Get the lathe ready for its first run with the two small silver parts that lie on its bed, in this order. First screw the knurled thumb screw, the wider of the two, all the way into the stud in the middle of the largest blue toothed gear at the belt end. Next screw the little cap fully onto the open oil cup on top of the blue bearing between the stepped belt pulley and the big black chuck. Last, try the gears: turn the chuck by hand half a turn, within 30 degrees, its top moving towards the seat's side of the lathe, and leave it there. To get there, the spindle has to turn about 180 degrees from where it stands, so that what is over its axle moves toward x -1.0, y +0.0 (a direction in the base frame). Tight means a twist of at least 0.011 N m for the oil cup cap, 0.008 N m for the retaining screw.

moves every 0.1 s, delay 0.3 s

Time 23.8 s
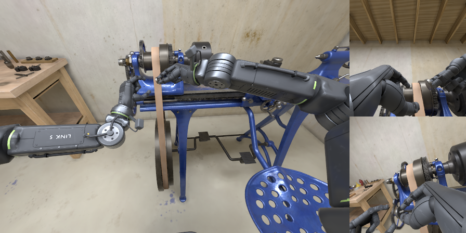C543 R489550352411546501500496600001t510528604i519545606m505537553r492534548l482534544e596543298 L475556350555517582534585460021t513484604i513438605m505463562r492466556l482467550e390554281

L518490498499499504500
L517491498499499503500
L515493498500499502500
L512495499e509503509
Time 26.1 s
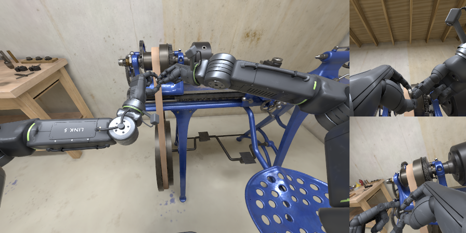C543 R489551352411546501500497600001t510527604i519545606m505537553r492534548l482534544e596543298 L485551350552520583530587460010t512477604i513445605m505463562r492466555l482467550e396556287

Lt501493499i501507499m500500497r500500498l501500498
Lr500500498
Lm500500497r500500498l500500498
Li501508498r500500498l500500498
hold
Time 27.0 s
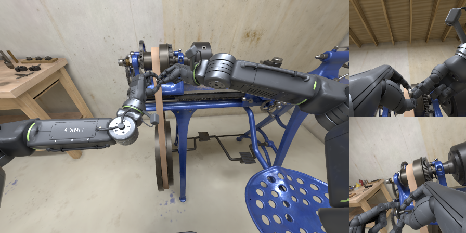C543 R489551352411546501500497600001t510527604i519544605m505537553r492535548l482534543e596543298 L485551350552520583530587460010t512477604i513446606m505463555r492466550l482467545e396556287

Rt502494500i497512500m500499507 Lm500499499r500499499l500499499
Rt502494500m500499503r500500504
Rt501495500i499505500m500500502r500500502l501499503
Rt501499500m500501501
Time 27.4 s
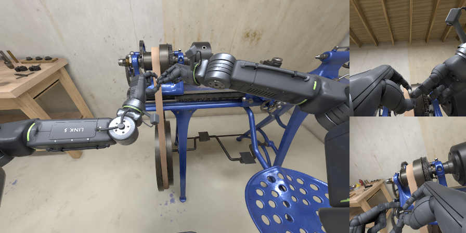C543 R489551352411546501500496600007t512525604i514552605m505536560r492534553l482534547e596543298 L485551350552520583530587460010t512476604i513446605m505463554r492465549l482466544e396556287

hold
Rt500501500m500501501
hold
hold
R504498499
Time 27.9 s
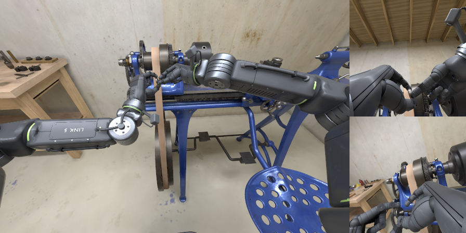C543 R489551352411546501500496600013t513521604i513557605m505537562r492534555l482533550e596543298 L485551350552520583530587460010t512477604i513446605m505462553r492465548l482465543e396556287

R508497500 L499499499
R515495500e509494492 L494499498
R521494501500500499500e512493489 L487500498
R530493502501499494500 L472501499499500500500
R537493502503498489500 L459503502497501501500
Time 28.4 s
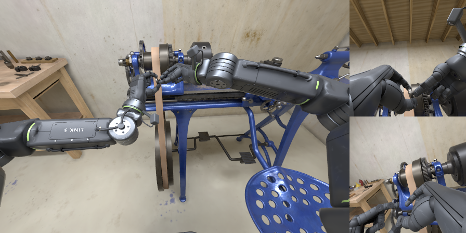C543 R491550352411546501500497600013t513522604i513557605m505537562r492534555l482533550e598542297 L484551350552520583530587460010t512477604i513446605m505462553r492465548l482465543e396556287

R541493502504497484500 L445505507495501502500e464496458
R542495502505496481500e510494488 L437507512494501504500e464494452
R542496502506496479500e513493485 L432509515493501504500e468494450
R543497502506496478500e511492486 L430510517492501504500t501492498
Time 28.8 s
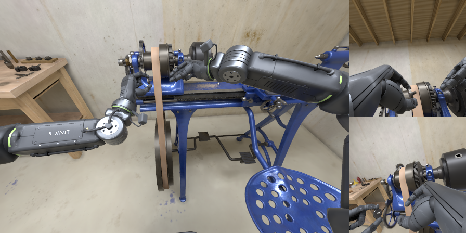C543 R502548353416555501498494600013t513522604i513557605m505537562r492534555l482533550e603539291 L473552351553523582529586458010t512477604i513446605m505462553r492465548l482465543e387556277

R543497502506496477500e510491486 L429510517491501504500t501490497i501510497r499499499
R543497502506496477500 L430510518491501505500t501488497i502512496
R542498502506496477500 L433510523491501505500t501487496i502514495
R542498504507496477500 L437511530491502506500t502485496i503515495
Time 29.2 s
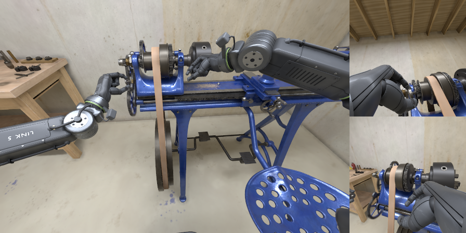C543 R517548355432573502492489599013t513522604i513557605m505537562r492534555l482533550e608537286 L450555357552532579524583450010t512476604i513446605m505462553r492464548l482465543e377554262

R542498507506496477500 L447513542490502506500t502483494i503516494
R542499511506496477500 L459513552489502506500
R542500517506497477500 L474514561489501506500
R541501522506497477500e497493501 L485513567490501506500
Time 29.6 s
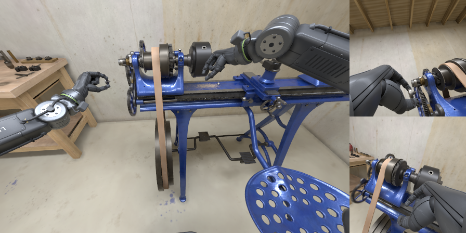C542 R532547356453588506484485598013t513522604i513557605m505537562r492534555l482533550e610535283 L429559367552544574517579441009t512476604i514447605m505462553r491464547l482465543e375555256

R540501527507496477500 L493513570491501506500
R540501530507496478500 L498513570491501506500e548505565
R540502532506496477500 L505513564492501505500
R539502532506497478500 L514511556494501504500
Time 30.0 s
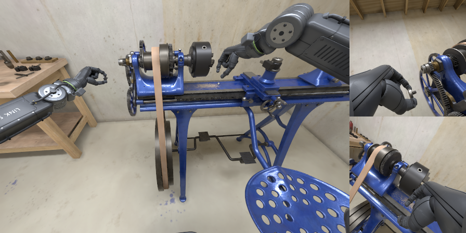C543 R546548363477597510475484596013t513522604i513557605m505537562r492534555l482533550e610534282 L422565388550556566510572432009t512476604i514447605m505462553r491464547l482465543e383558272

R533502528505497481500 L522511543495500503500
R526501521505498485500 L528510531
R516500512 L527508521498499501500
R507499505502500495500 L522505514498499501500
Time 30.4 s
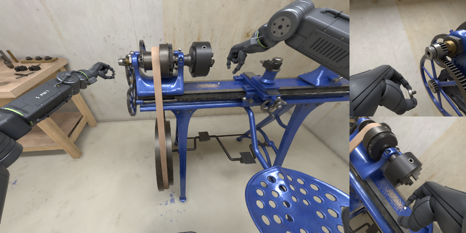C543 R560549374501599516467485593013t513522604i513557605m505537562r492534555l482533550e607532285 L424569408549564560506566425009t512476604i514447605m505462553r491464547l482465543e400559290

R502499501 L514503507t502489497i501511496m500500499
Lt502494499i500506498
hold
Lm500500501
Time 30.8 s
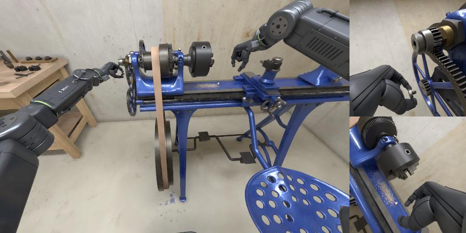C543 R564549377509598518465486593013t513522604i513557605m505537562r492534555l482533550e605532286 L431572414548566558505564423009t512476604i514446605m505462553r491464547l482465543e410559296

Lt500492498
hold
hold
hold
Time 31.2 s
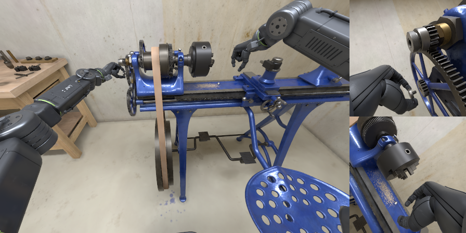C543 R564549377509598518466486593013t513522604i513557605m505537562r492534555l482533550e606532286 L432572414547566558506564423010t513477604i513446605m505462553r491464547l482465543e411559297

L500498497
hold
hold
L500498498
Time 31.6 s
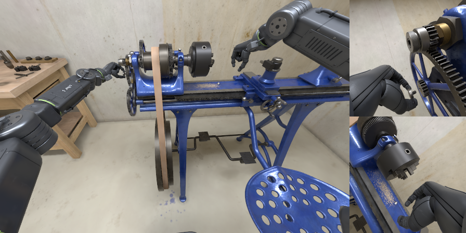C543 R564549377509598518466486593013t513522604i513557605m505537562r492534555l482533550e605532286 L432572414547566558506564423010t513477604i513446605m505462553r491464547l482465543e411559297

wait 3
L501499498
L502499499501501499500
L503499500
L504499500500501499500
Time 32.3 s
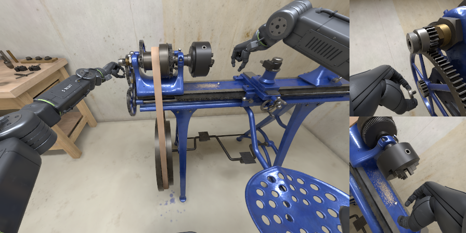C543 R564549377509598518466486593013t513522604i513557605m505537562r492534555l482533550e605532286 L432572414547566559506564423010t513477604i513446605m505462553r491464547l482465543e410559297

L505499500
L505499499500501500500
L505499499
hold
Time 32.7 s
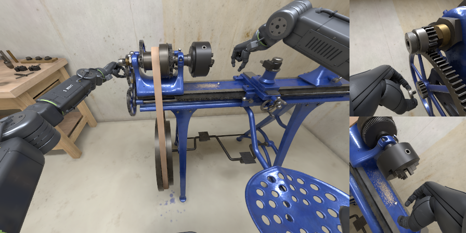C543 R564549377509598518466486593013t513522604i513557605m505537562r492534555l482533550e605532286 L433572415548565558505564423010t513477604i513446605m505462553r491464547l482465543e412559297

L503499498
L502499498501500500500
L502500497505500500500
L502500497510500500500
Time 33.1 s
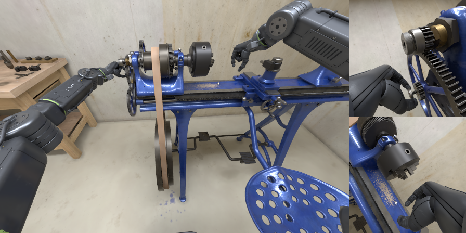C543 R564549377509598518466486593013t513522604i513557605m505537562r492534555l482533550e605532286 L435572415549565558505564424010t513476604i513446605m505462553r491464547l482465543e413559298

L502500496516500501500
L501500496520500502500i501508498
L501500496522500502500t502490498i502510498
L500501497521500501500t502488497i502512497
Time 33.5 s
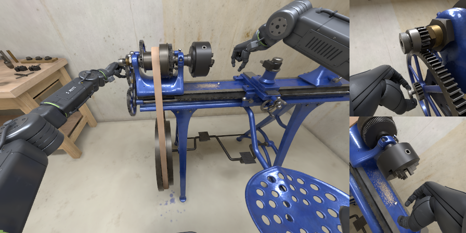C543 R564549377509598518466486593013t513522604i513557605m505537562r492534555l482533550e606532286 L435572415549560564504571430010t512476604i513446605m505462553r491464547l482465543e412564297

L499501497517499501500t502486496i502513496m500500499
L499501497512499500500t503484495i502514495
L498500497507499500500t502482494i502515494
L498500497504500500500t502485496i502513496
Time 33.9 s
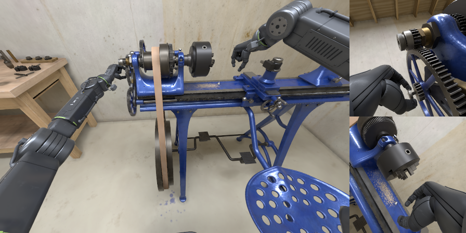C543 R564549377509598518466486593013t513522604i513557605m505537562r492534555l482533550e606532286 L435572415548545575503585447010t512477604i513447605m505462553r491464547l482465543e416575296

Lt501491498i501508498
Lt501493498i501506498
Lm500500501
Li501507498
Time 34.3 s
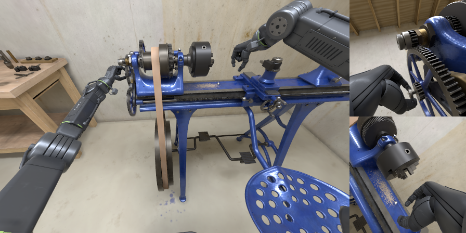C543 R564549377509598518466486593013t513522604i513557605m505537562r492534555l482533550e605532286 L435572415547540578503588453009t512476604i513446605m505462552r491464547l482465543e418577297

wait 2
Lt500497499i500504499
Lt499500500i500501500
Lt500501500i500499500
Lt500501500i500498500
Lt500502500i500498500
Lt500503500i500497500
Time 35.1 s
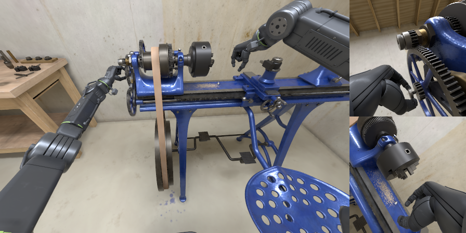C543 R564549377509598518466486593013t513522604i513557605m505537562r492534555l482533550e605532286 L434572415547540578503588453012t513478604i513445605m505462553r491464547l482465543e418577297

Lt500506500i500494500m500501503r500502502l500500501
L500499498m500500505r500502503l500502505
Lm500500505r500502506l500501503
Lm500500505
Li500499500m500501504l501501502
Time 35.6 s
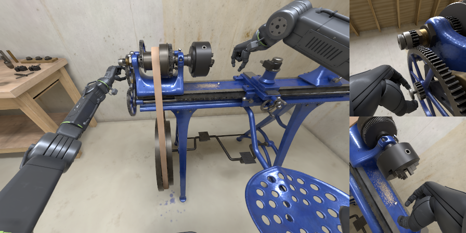C543 R564549377509598518466486593013t513522604i513557605m505537562r492534555l482533550e605532286 L434572415547540578503588453018t512482604i513440605m505463555r491465548l482465544e418577297

Lr500500502l501501503
Lm500500502
Lr500500502
Ll500500501
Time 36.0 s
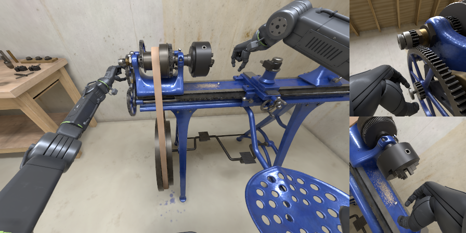C543 R564549377509598518466486593013t513522604i513557605m505537562r492534555l482533550e605532286 L434572415547540578503588453021t512484604i513437605m505463561r491466553l482467547e418577297

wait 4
L499499497
hold
hold
hold
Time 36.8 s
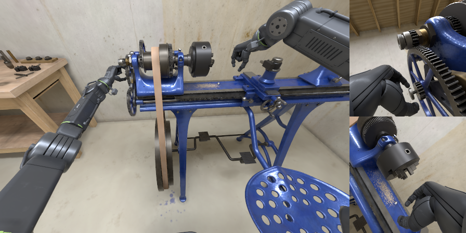C543 R564549377509598518466486593013t513522604i513557605m505537562r492534555l482533550e605532286 L434572415547540578503588453022t512484604i513437605m505463562r491466556l482467550e418577297

hold
L498497496495499500500
L496496493490497501500
L494496487487497501500
L492500482486496501500
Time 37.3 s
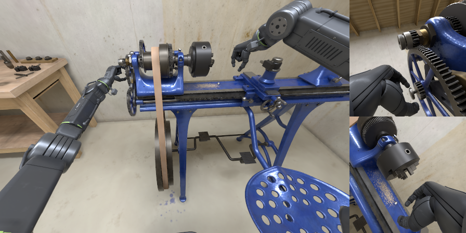C543 R564549377509598518466486593013t513522604i513557605m505537562r492534555l482533550e605532286 L434572415547540578503588453022t512484604i513437605m505463562r491466556l482467550e417577296

L492509480489497500500
L495516482
L502521488
L508520496
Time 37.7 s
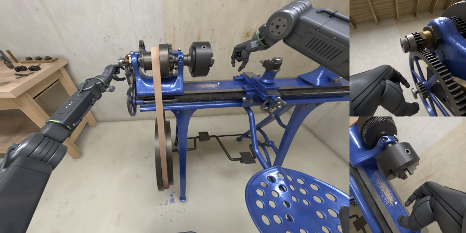C543 R564549377509598518466486593013t513522604i513557605m505537562r492534555l482533550e606532286 L432572411544551574504581441022t512484604i513437605m505463562r491466556l482467550e405572291

L510515505
L507507512
L504500515
L503493515
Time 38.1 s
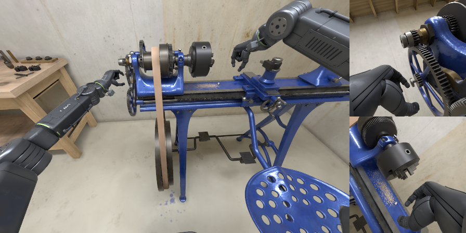C543 R564549377509598518466486593013t513522604i513557605m505537562r492534555l482533550e606532286 L433579408543554572505579438022t512484604i513437605m505463562r491466556l482467550e404576289

L503486510
L502481504
L502480495
R500499498 L500482488
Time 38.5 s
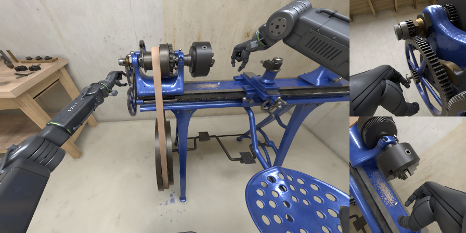C543 R564549377509598518466486593013t513522604i513557605m505537562r492534555l482533550e606532286 L434579413543554572505578438021t512484604i512438605m505463562r491466556l482467550e411575294

L496492481
L492504479i502503500
L497515484i501504500
L504520493i500502500
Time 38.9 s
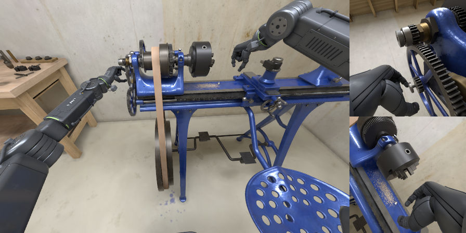C543 R564549377509598518466486593013t513522604i513557605m505537562r492534555l482533550e606532286 L434574412543554572505578438023t512484604i512434605m505463562r491466556l482467550e406571292

R500500499 L508516504i499500500
L507510512
L505501515i500499500
L503493515
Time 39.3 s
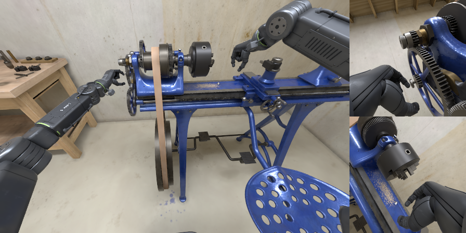C543 R564549377509598518466486593013t513522604i513557605m505537562r492534555l482533550e606532286 L433578408543554572505578438022t512484604i513437605m505463562r491466556l482467550e404576289

R501499499 L502486510
L502481504
L502479495i501499500
L500481488
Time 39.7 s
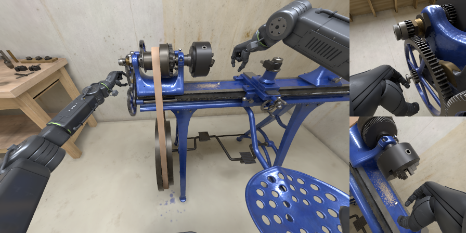C543 R564549377509598518466486593013t513522604i513557605m505537562r492534555l482533550e606532286 L434579413543554572505578438022t512484604i512438605m505463562r491466556l482467550e411575294

L496492481i502502500
L491505478
L496516484i501504500
L504521493
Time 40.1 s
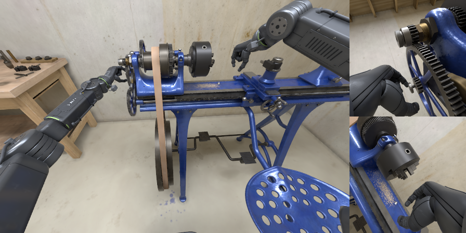C543 R564549377509598518466486593013t513522604i513557605m505537562r492534555l482533550e606532286 L434574412543554572505578438023t512484604i512434605m505463562r491466556l482467550e406571292

L508516505i499501500
L507509512
L505500515
L503493514i500499500
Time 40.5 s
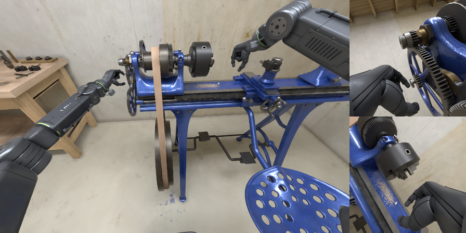C543 R564549377509598518466486593013t513522604i513557605m505537562r492534555l482533550e606532286 L433578408543554572505578438022t512484604i513438605m505463562r491466556l482467550e404576289

L502486510i500498500
L502481504i501498500
L502479496i501498500
L500481488
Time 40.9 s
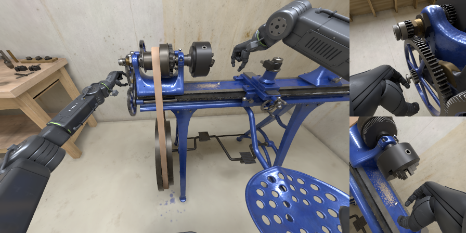C543 R564549377509598518466486593013t513522604i513557605m505537562r492534555l482533550e606532286 L434579413543554572505578438021t512484604i512438605m505463562r491466556l482467550e411575294

L496492481
L491504478i501503500
L496516484
L504521493i500503500
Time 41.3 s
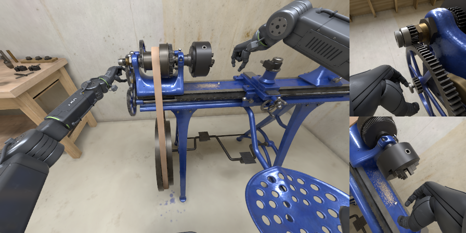C543 R564549377509598518466486593013t513522604i513557605m505537562r492534555l482533550e606532286 L434574412543554572505578438024t512484604i512434605m505463562r491466556l482467550e406571292

L508516504i500501500
L507509512
L504500515e528503517
L503493515e527497517
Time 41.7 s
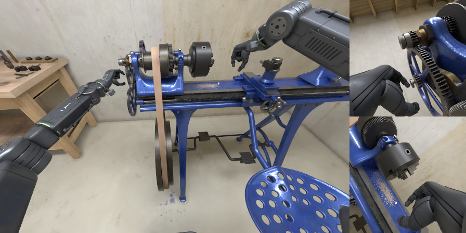C543 R564549377509598518466486593013t513522604i513557605m505537562r492534555l482533550e606532286 L434578408543554572505578438022t512484604i513437605m505463562r491466556l482467550e404576289

L503487510e518492513
L502482504i500498500
L502480495i500498501
L500481488
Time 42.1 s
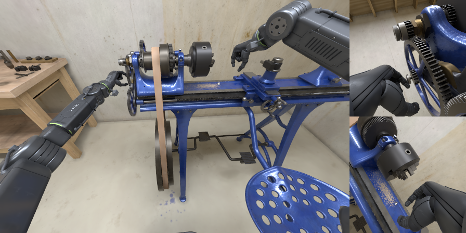C543 R564549377509598518466486593013t513522604i513557605m505537562r492534555l482533550e606532286 L434579413543554572505578438021t512484604i512438605m505463562r491466556l482467550e411576294

L496492481i501501500
L491503478i501503500
L491507483
L494504490i501502500
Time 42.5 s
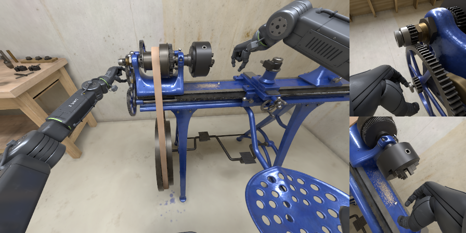C543 R564549377509598518466486593013t513522604i513557605m505537562r492534555l482533550e606532286 L434574412543554572505579438024t512484604i512434606m505463562r491466556l482467550e406572292

hold
Li500501499
hold
L500499498i499500500
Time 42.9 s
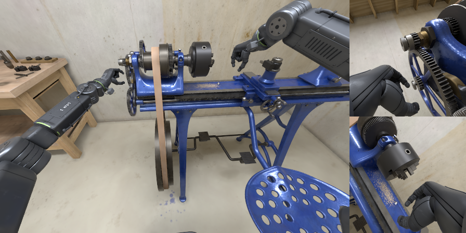C543 R564549377509598518466486593013t513522604i513557605m505537562r492534555l482533550e606532286 L432575407543554572505579438022t512484604i513436606m505463562r491466556l482467550e402574288

L503504499
L508512500501501500500
L510515505
L509513511
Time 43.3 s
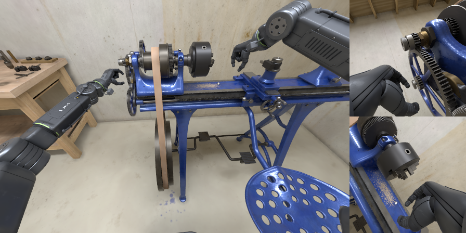C543 R564549377509598518466486593013t513522604i513557605m505537562r492534555l482533550e605532286 L432576407543554572505578438022t512484604i512437605m505463562r491466556l482467550e402574288

L505505515
L504497515
L503490512i501499500
L502483507
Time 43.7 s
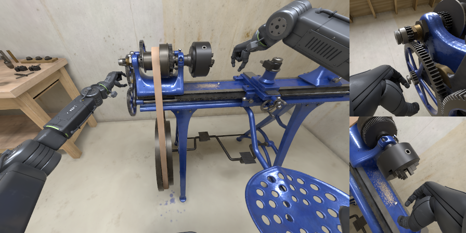C543 R564549377509598518466486593013t513522604i513557605m505537562r492534555l482533550e606532286 L434580410544554572504579439022t512484604i512437605m505463562r491466556l482467550e408578291

L501480500
L501479492
L498486484i502501500
L492499478i501503500
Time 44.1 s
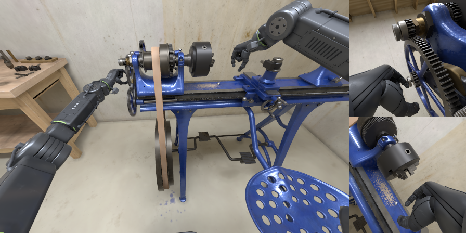C543 R564549377509598518466486593013t513522604i513557605m505537562r492534555l482533550e606532286 L435577414544554572505579439023t512484604i512435605m505463562r491466556l482467550e412575294

L493511480i501503500
L500520488i500504500
L507519499i500501500
L509513509
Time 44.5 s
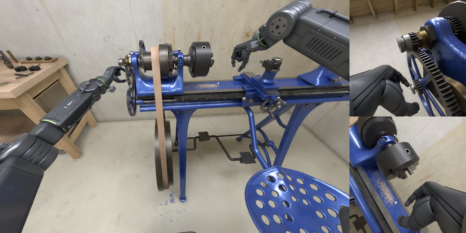C543 R564549377509598518466486593013t513522604i513557605m505537562r492534555l482533550e605532286 L433575409544554572504579439022t512484604i513436605m505463562r491466556l482467550e404574290

L506504514i499499500
L504497515i500499500
L503489512i500498500
L502483507
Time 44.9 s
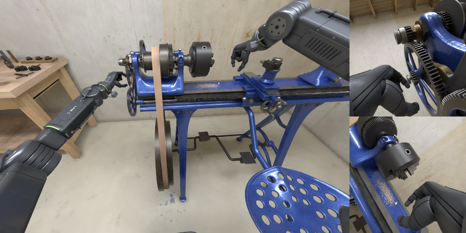C543 R564549377509598518466486593013t513522604i513557605m505537562r492534555l482533550e606532286 L435580410544554572504579439021t512484604i512438605m505463562r491466556l482467550e408578291

L502479500
L501479492i501499500
L498487484
L492499478
